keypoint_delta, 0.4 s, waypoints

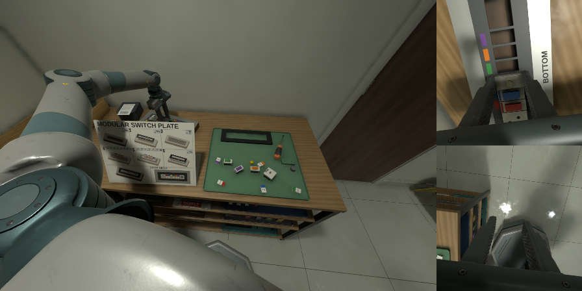R 602 430 12, 0 100 1, -12 1 -99, 44. L -327 604 718, 0 100 1, -34 1 -94, 45. Base. Head 27 50. Camera 670, 0 76 65, 100 0 0

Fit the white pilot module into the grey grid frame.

R499499504500501499500501499 L499501502504500506498501488 B500500500
